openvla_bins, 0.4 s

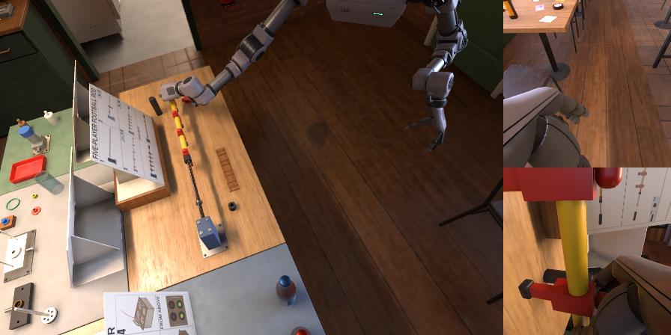R -398 -355 1403, -25 -26 93, -94 31 -16, 22, tips 14 27 124, 22 65 126, 5 63 125, -12 43 56, -28 40 51. L 675 -119 1156, -40 58 71, -68 -71 20, 96, tips 15 12 123, 26 -105 124, 5 -106 125, -16 -106 122, -40 -102 103. Base. Camera 1873, -11 -56 -82

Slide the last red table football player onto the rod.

128 128 128 128 128 128 103 129 125 128 128 132 128 128 134 128 128 127 135 128 127 133 128 128 128 128 128 128 255 128 128 128 128 128 128 128 128 128 128 128 128 128 128 128 128 128 128
